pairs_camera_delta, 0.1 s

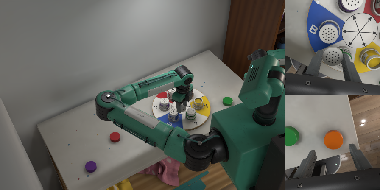R 555 -24 1895, 4 68 73, 93 -30 23, 69. L 189 58 1803, 5 69 72, 60 -60 53, 40. Base. Camera 1465, -4 -68 -73

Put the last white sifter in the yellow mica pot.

R: position x=+0 y=+0 z=+0 rotation rx=-0.1 ry=-0.1 rz=+0.1 | L: position x=+41 y=-29 z=+25 rotation rx=+0.3 ry=+0.2 rz=-0.1 grip=-10 | base forward=+0 left=+0 turn_left=+0.0
